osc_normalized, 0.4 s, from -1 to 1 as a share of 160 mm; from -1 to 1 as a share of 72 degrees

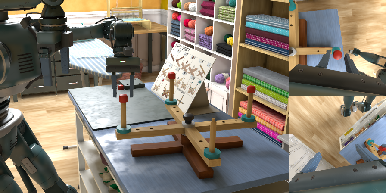R 353 -326 360, 0 0 -100, 0 100 0, 110. L 472 -70 228, 6 -34 -94, -99 -17 0, 44. Base. Camera 744 -1241 634, -16 93 -33, 99 17 0

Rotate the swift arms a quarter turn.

[0.000, 0.000, 0.000, 0.000, 0.000, 0.000, -1.00, 0.000, 0.001, -0.048, 0.000, 0.000, 0.000, 0.20, 0.000, 0.000, 0.000]
